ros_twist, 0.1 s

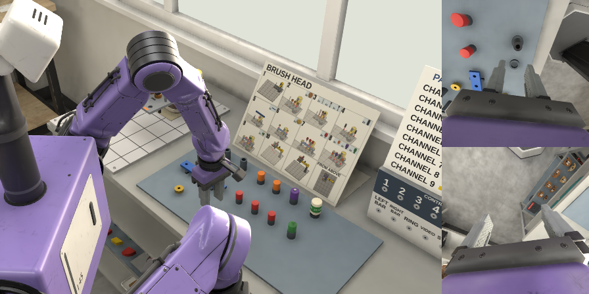R 379 -189 334, 0 0 -100, 0 100 0, 94. L 344 355 94, 0 0 -100, -71 -70 0, 38. Base. Camera 398 -591 1001, -3 79 -61, 100 3 0

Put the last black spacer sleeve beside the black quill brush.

right_twist: {linear: {x: 0.000, y: 0.000, z: 0.000}, angular: {x: 0.00, y: 0.00, z: 0.00}}
right_gripper: {position: 0.094}
left_twist: {linear: {x: 0.064, y: -0.054, z: -0.092}, angular: {x: 0.00, y: 0.00, z: 0.00}}
left_gripper: {position: 0.038}
cmd_vel: {linear: {x: 0.000, y: 0.000}, angular: {z: 0.00}}
